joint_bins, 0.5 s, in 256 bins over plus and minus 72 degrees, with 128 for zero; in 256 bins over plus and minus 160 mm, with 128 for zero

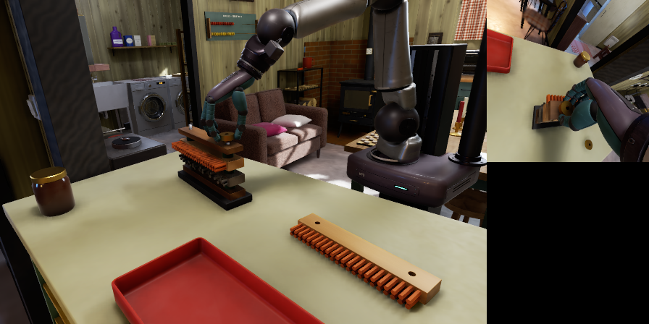R joints 29 12 24 94 -25 42 35, 570 -100 1115, 0 0 -100, 88 -47 0, 29, tips 15 25 125, 21 69 126, 4 69 126, -13 69 121, -27 70 109. Torso joints 655. Base. Camera 916 449 1294, -54 -77 -35, -81 59 -4

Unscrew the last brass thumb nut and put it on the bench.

131 128 130 128 133 126 119 26 130 143 122 128 121 126 128 126 126 128 126 128 128 127 128 128 128 128 128
